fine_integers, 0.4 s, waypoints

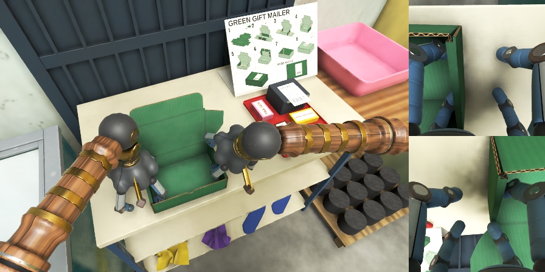R 702 -131 889, 51 -9 -86, 76 51 40, 70, tips 0 -45 179, 53 1 181, -4 45 178, -44 0 179. L 747 147 843, 1 4 -100, -58 81 3, 92, tips 0 55 179, 56 1 179, -1 -57 179, -55 0 179. Base. Camera 362 152 1530, 53 -33 -78, -53 -85 0
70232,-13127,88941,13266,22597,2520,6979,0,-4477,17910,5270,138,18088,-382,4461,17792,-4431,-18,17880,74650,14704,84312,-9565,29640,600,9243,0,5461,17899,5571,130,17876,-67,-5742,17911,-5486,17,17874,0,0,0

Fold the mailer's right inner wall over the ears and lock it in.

69706,-12451,88999,12956,20778,1941,6891,0,-4482,17908,2126,-703,16880,918,4361,18292,-4444,-16,17883,74695,15093,82977,-9600,29456,1189,7441,0,5487,17895,5071,-370,17976,176,-3946,17601,-5465,17,17865,15,-24,-9
